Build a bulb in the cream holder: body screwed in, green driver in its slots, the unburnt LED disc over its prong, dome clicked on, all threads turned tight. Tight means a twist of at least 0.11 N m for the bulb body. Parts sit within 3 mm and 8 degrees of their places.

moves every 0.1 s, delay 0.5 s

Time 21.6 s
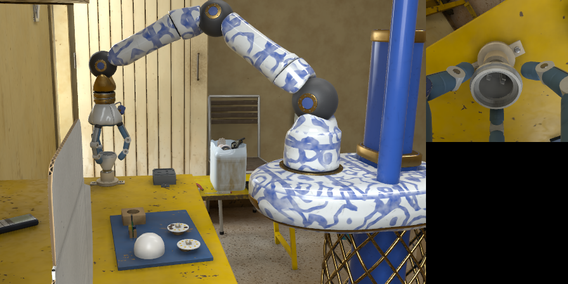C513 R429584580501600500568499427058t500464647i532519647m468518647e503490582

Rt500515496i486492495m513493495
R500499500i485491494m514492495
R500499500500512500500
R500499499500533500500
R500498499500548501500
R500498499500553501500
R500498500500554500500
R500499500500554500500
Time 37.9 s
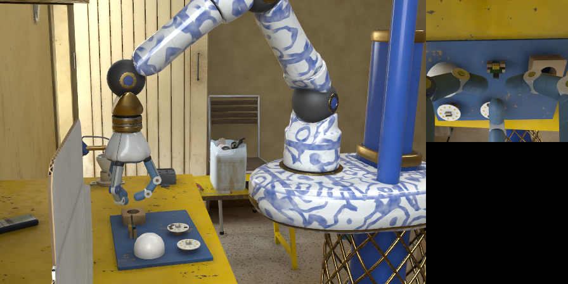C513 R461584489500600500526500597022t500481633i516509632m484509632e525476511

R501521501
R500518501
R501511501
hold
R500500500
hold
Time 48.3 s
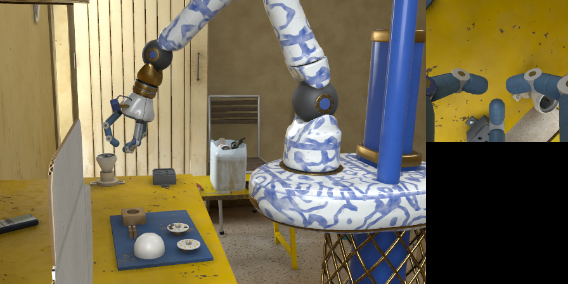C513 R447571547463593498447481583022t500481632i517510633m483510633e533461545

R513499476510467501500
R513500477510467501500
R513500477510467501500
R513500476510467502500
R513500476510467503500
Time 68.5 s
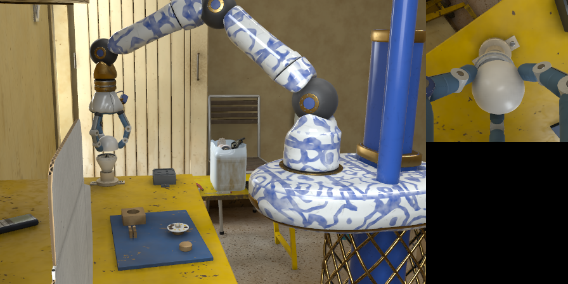C513 R429576581501600500563499422051t500468646i530517646m470518646e505485576

R500502502494500502500
R500503504492500503500
R500504504491500504500i479490492
R500505503493500503500
R500506502495500502500
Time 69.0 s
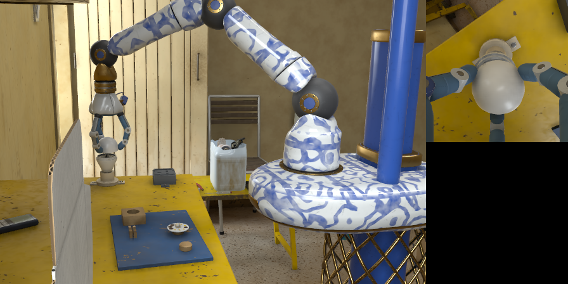C513 R429577581500600500563500422051t500468646i530517646m470518646e505485576

R500506501
R500504500
R499502497
R498501495
R498501496503500499500
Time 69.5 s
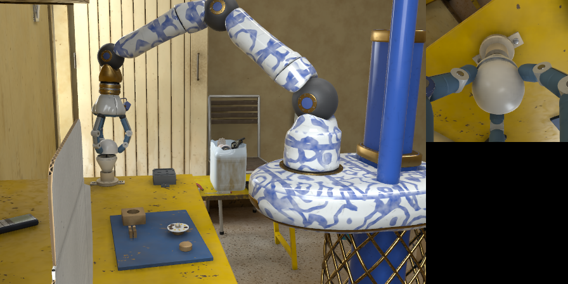C513 R429579582495599487563493423051t500468646i529517646m469518646e507486582

R499501496506500498500
R499502497507500497500
R499502497507500497500
R499502498506500497500m520489492
R500502499505500498500
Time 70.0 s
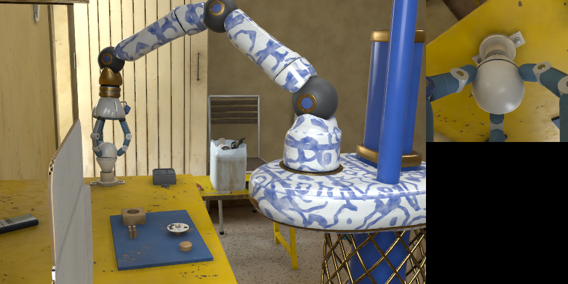C513 R428581581495599486563492423051t500468646i530517646m470517646e506487583

R500501499503500499500
hold
hold
R500504499t500519493i475486489m525486489
R500507499t500521492i473486488m526485488
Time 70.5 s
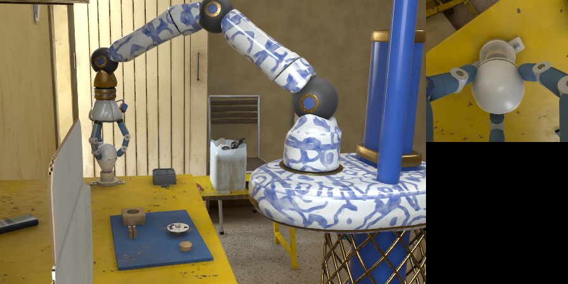C513 R428582581500600497563498422051t500467646i530517646m470517646e503487578

R500510499
R500513499
R500515499
R500517499
R500517499
R500515499
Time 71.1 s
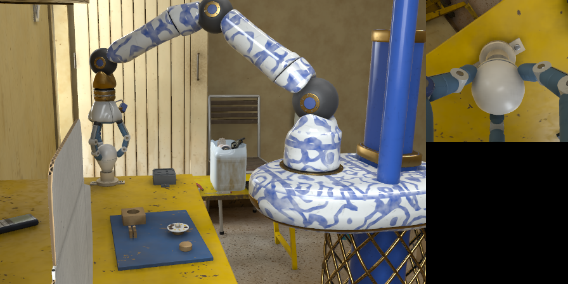C513 R428582581500600499563500422051t500468646i530516645m470517646e503488577

R500510499
R500506499
R500502499
R500499499
hold
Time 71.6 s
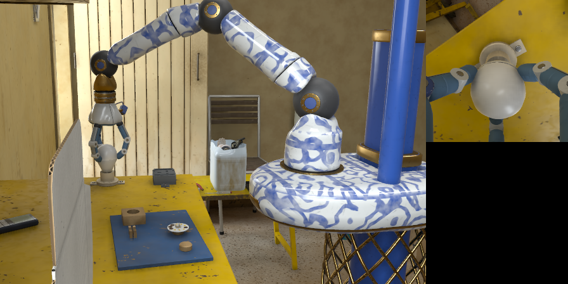C513 R428583581499600500562500422050t500468645i529516645m470516645e502488577

hold
R500498499
hold
R500498499
hold
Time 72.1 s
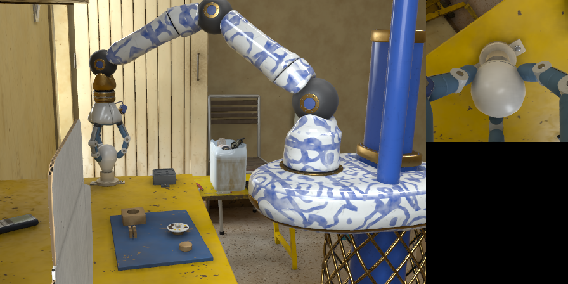C513 R428583581500600499563499422051t500468646i529516645m470516645e502488577

hold
Rt500511497i486492496m514493496
Rt500499500i499500500m501500500
Ri501500500m499500500
Rt500499500i501501500m499501500
Rt500499500i501501500m499501500
Rt500498500m498501500
Rt500492500i506505500m494504500
Rt500492500m495504500
Ri504503500
hold
R500495500
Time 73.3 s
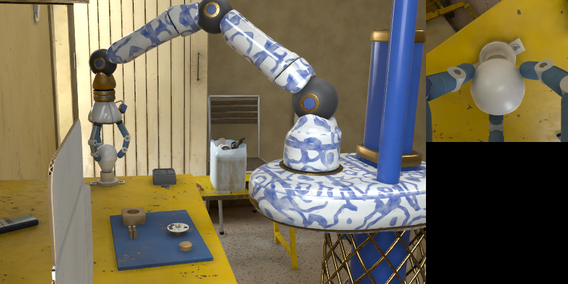C513 R428582581500600499563499422057t500464646i533517646m468517646e502488577

R501487500m499501501
R503478499501500501500
R508469498501500503500
R517464496501500506500
R528464494502500510500
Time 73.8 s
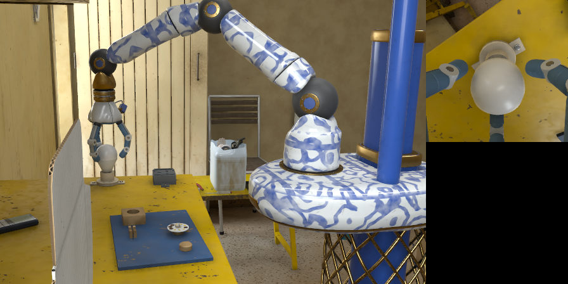C513 R428582581500600499563499422071t500456646i538521646m463521646e503488577

R536467492503500513500
R541471490504500514500
R540474490503500514500
R538476491503499513500
R531481493503499510500
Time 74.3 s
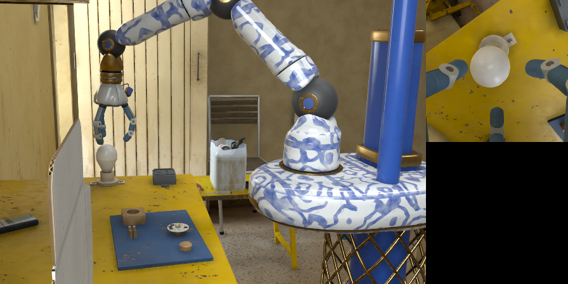C513 R433568580493600501562505422072t500456646i538521646m462522647e510479575

R523487495502500507500
R513493497500500504500
R505497499500500501500
hold
hold
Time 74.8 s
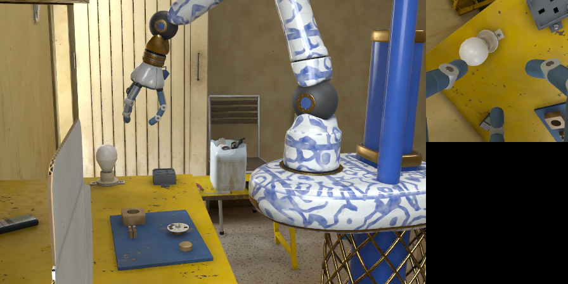C513 R453554576467594507559526423072t500456646i538521646m462522647e542458563

hold
hold
hold
hold
hold
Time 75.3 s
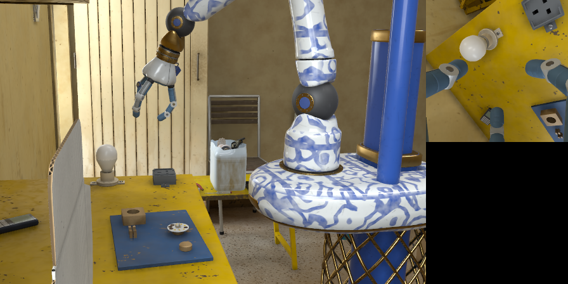C513 R457551575463592508557530424072t500456646i538521646m462522647e552455557

hold
hold
hold
hold
hold
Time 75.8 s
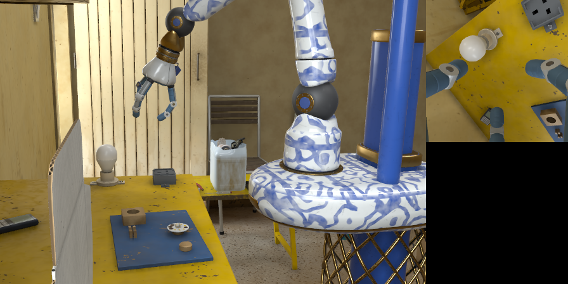C513 R457551575463592508557530424072t500456646i538521646m462522647e552455557

hold
hold
hold
hold
hold
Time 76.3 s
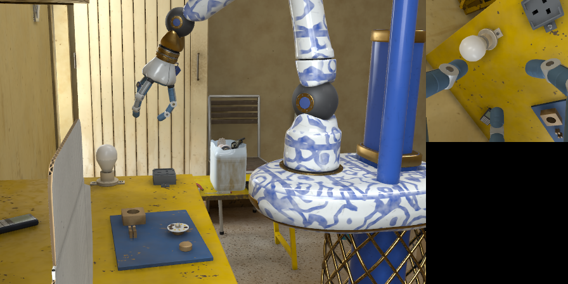C513 R457551575463592508557530424072t500456646i538521646m462522647e552455557

done
